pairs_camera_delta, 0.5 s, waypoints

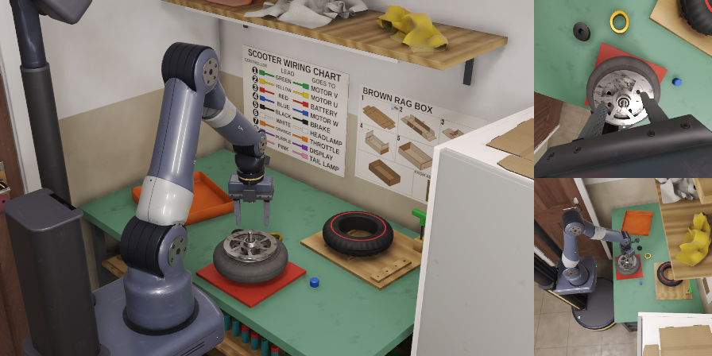R -38 109 1769, 2 89 46, 99 3 -11, 62. Base. Camera 1060, -1 -89 -45

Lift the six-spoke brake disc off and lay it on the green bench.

position x=-7 y=+14 z=-16 rotation rx=-0.4 ry=+1.9 rz=+1.4 | base forward=+0 left=+0 turn_left=+0.0
